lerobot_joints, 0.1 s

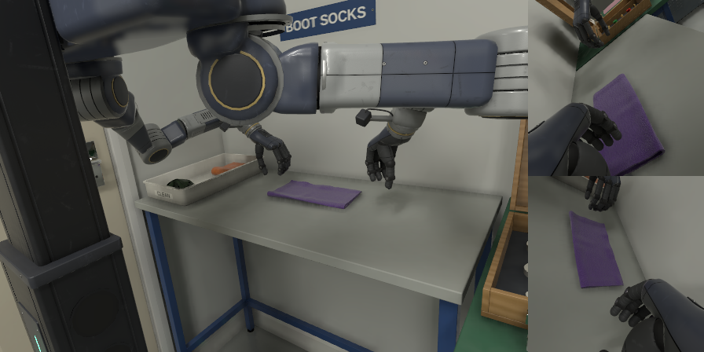R joints 58 84 -98 90 100 -48 -26, 523 -199 102, 0 1 -100, 62 78 0, 45, tips 15 17 124, 21 76 125, 4 77 125, -13 77 122, -28 79 109. L joints 36 60 -58 58 88 -85 -73, 565 175 72, 1 -9 -100, -10 99 -9, 44, tips 15 -17 124, 21 -76 125, 4 -76 125, -12 -77 121, -27 -79 109. Torso joints 605. Base. Camera -247 -522 384, 71 64 -29, 64 -76 -11
{"right_j1.pos": 58.4, "right_j2.pos": 84.3, "right_j3.pos": -97.7, "right_j4.pos": 90.0, "right_j5.pos": 100.0, "right_j6.pos": -47.7, "right_j7.pos": -26.3, "right_grip.pos": 47, "right_thumb_x.pos": 14.8, "right_thumb_y.pos": 16.9, "right_thumb_z.pos": 124.4, "right_index_x.pos": 21.0, "right_index_y.pos": 76.4, "right_index_z.pos": 125.2, "right_middle_x.pos": 3.7, "right_middle_y.pos": 76.9, "right_middle_z.pos": 125.4, "right_ring_x.pos": -12.5, "right_ring_y.pos": 76.5, "right_ring_z.pos": 121.9, "right_little_x.pos": -27.7, "right_little_y.pos": 78.8, "right_little_z.pos": 109.4, "left_j1.pos": 36.3, "left_j2.pos": 60.4, "left_j3.pos": -58.1, "left_j4.pos": 58.3, "left_j5.pos": 88.2, "left_j6.pos": -84.9, "left_j7.pos": -72.9, "left_grip.pos": 46, "left_thumb_x.pos": 15.1, "left_thumb_y.pos": -16.9, "left_thumb_z.pos": 124.4, "left_index_x.pos": 20.9, "left_index_y.pos": -76.1, "left_index_z.pos": 125.2, "left_middle_x.pos": 4.1, "left_middle_y.pos": -76.1, "left_middle_z.pos": 125.0, "left_ring_x.pos": -12.1, "left_ring_y.pos": -76.8, "left_ring_z.pos": 121.5, "left_little_x.pos": -27.3, "left_little_y.pos": -78.6, "left_little_z.pos": 109.3, "t1.pos": 605.2, "forward.pos": 0.0, "left.pos": 0.0, "turn_left.pos": 0.0}

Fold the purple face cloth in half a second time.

{"right_j1.pos": 58.3, "right_j2.pos": 84.3, "right_j3.pos": -97.7, "right_j4.pos": 89.9, "right_j5.pos": 100.1, "right_j6.pos": -47.8, "right_j7.pos": -26.2, "right_grip.pos": 47, "right_thumb_x.pos": 14.7, "right_thumb_y.pos": 16.4, "right_thumb_z.pos": 123.8, "right_index_x.pos": 21.0, "right_index_y.pos": 76.6, "right_index_z.pos": 125.1, "right_middle_x.pos": 3.7, "right_middle_y.pos": 76.9, "right_middle_z.pos": 125.3, "right_ring_x.pos": -12.5, "right_ring_y.pos": 76.7, "right_ring_z.pos": 121.9, "right_little_x.pos": -27.4, "right_little_y.pos": 78.4, "right_little_z.pos": 108.8, "left_j1.pos": 34.5, "left_j2.pos": 60.2, "left_j3.pos": -58.0, "left_j4.pos": 55.6, "left_j5.pos": 88.0, "left_j6.pos": -84.1, "left_j7.pos": -74.6, "left_grip.pos": 46, "left_thumb_x.pos": 15.1, "left_thumb_y.pos": -16.3, "left_thumb_z.pos": 124.1, "left_index_x.pos": 20.8, "left_index_y.pos": -76.8, "left_index_z.pos": 125.3, "left_middle_x.pos": 4.1, "left_middle_y.pos": -76.1, "left_middle_z.pos": 125.0, "left_ring_x.pos": -12.0, "left_ring_y.pos": -76.9, "left_ring_z.pos": 121.5, "left_little_x.pos": -27.2, "left_little_y.pos": -78.6, "left_little_z.pos": 109.3, "t1.pos": 605.1, "forward.pos": 0.1, "left.pos": 0.0, "turn_left.pos": 0.0}
